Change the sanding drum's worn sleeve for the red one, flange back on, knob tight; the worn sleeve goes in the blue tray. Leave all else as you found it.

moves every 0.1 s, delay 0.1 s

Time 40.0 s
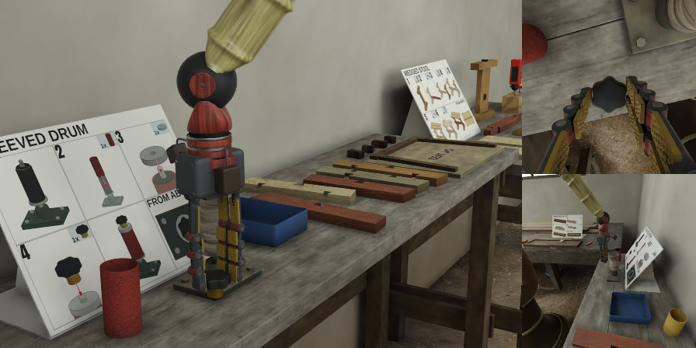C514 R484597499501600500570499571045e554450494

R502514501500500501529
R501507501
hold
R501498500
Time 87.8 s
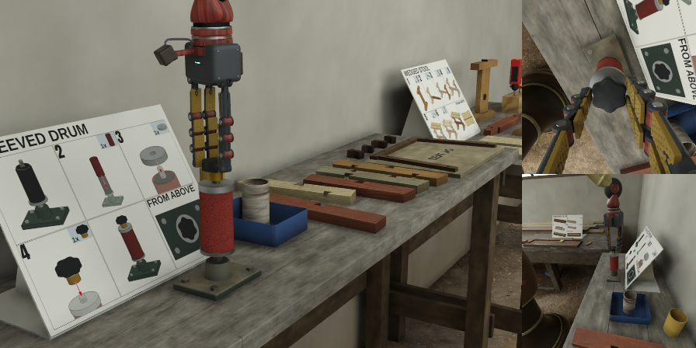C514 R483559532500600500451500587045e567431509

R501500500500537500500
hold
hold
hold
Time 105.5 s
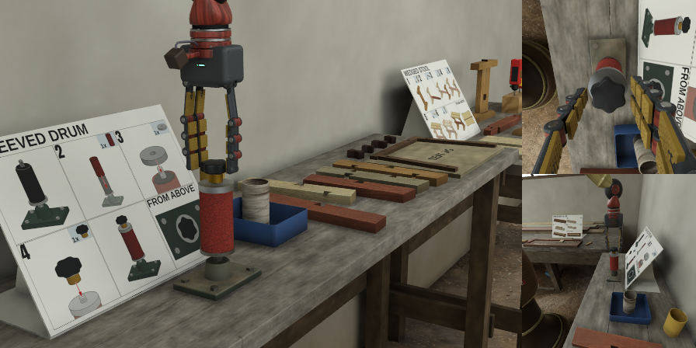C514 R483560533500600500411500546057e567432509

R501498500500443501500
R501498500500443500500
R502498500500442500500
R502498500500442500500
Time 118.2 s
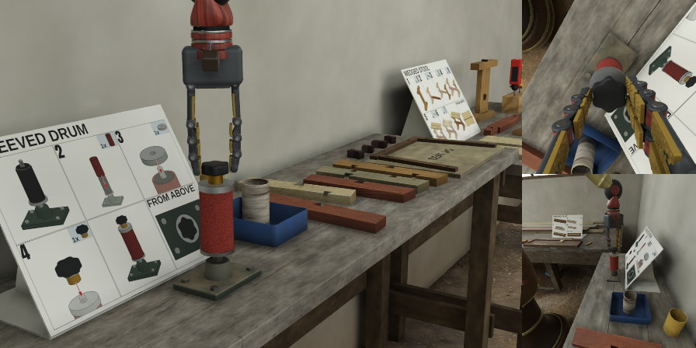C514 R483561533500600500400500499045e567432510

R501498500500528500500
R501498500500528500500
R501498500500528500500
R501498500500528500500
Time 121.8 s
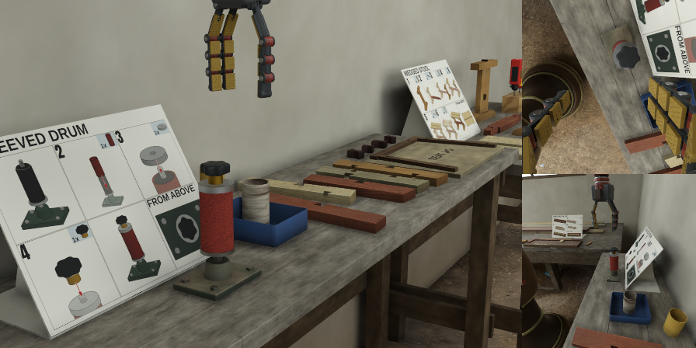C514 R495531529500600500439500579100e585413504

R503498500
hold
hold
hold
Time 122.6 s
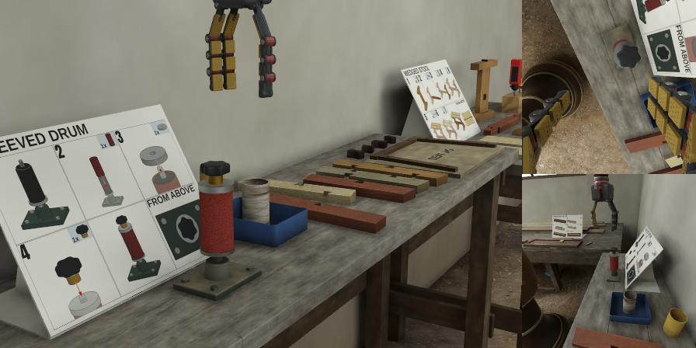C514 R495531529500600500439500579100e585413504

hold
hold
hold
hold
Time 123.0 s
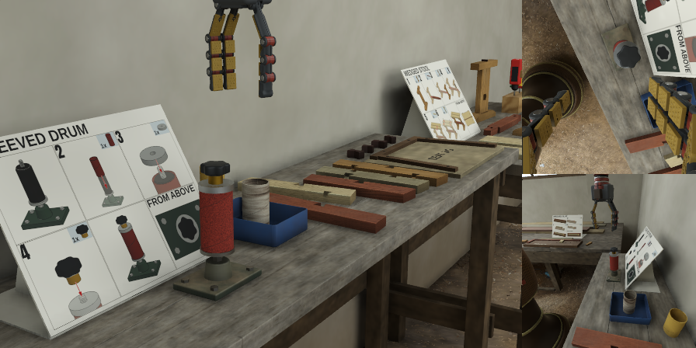C514 R495531529500600500439500579100e585413504

done
